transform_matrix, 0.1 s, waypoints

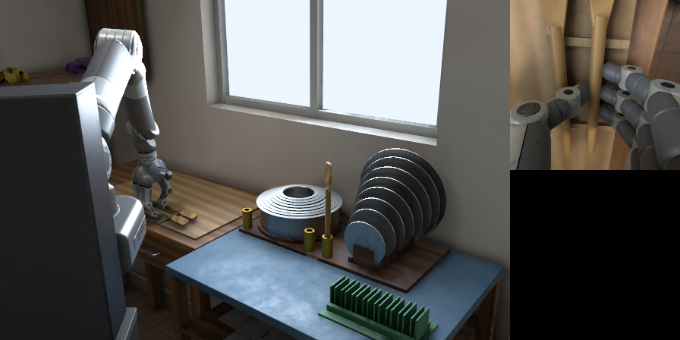R 713 -5 34, 5 -4 -100, -74 67 -6, 9, tips 0 -17 175, 30 16 178, 0 15 178, -30 15 178. Base. Camera -867 -350 721, 94 1 -34, -1 -100 -4
matrix: -0.674 -0.737 0.049 0.713 -0.739 0.673 -0.039 -0.005 -0.004 -0.062 -0.998 0.034; gripper: 0.009; thumb: 0.000 -0.017 0.175; index: 0.030 0.016 0.178; middle: 0.000 0.015 0.178; ring: -0.030 0.015 0.178
base: 0.000 0.000 0.000

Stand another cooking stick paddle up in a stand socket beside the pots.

matrix: -0.674 -0.738 0.046 0.713 -0.739 0.672 -0.046 -0.005 0.003 -0.065 -0.998 0.037; gripper: 0.000; thumb: 0.000 -0.001 0.168; index: 0.030 0.007 0.175; middle: 0.000 0.005 0.174; ring: -0.030 0.005 0.174
